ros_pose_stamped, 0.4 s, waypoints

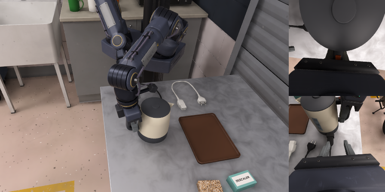R 537 221 86, 50 51 -70, 73 -68 2, 46. L 648 296 66, -12 12 -99, 70 71 1, 20. Camera 1094 533 648, -69 -32 -66, -46 89 5
right_pose: {position: {x: 0.5374, y: 0.2206, z: 0.0856}, orientation: {x: -0.843, y: -0.373, z: -0.359, w: 0.146}}
right_gripper: {position: 0.0457}
left_pose: {position: {x: 0.6478, y: 0.2958, z: 0.0658}, orientation: {x: -0.379, y: -0.921, z: -0.035, w: 0.078}}
left_gripper: {position: 0.0199}

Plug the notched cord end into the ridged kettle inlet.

right_pose: {position: {x: 0.5627, y: 0.1678, z: 0.1248}, orientation: {x: -0.845, y: -0.371, z: -0.356, w: 0.145}}
left_pose: {position: {x: 0.6642, y: 0.2869, z: 0.0918}, orientation: {x: -0.481, y: -0.872, z: -0.046, w: 0.078}}
left_gripper: {position: 0.0000}
